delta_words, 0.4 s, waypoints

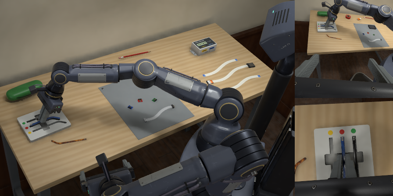R -273 1219 1094, -32 93 -20, -58 -2 82, 6. L -9 939 669, -18 55 81, 94 -15 30, 110. Camera 1250, 8 69 72, 99 -12 0

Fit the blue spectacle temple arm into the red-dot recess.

R left 1 down 7 tipaway 0 close 6 L tipaway 0
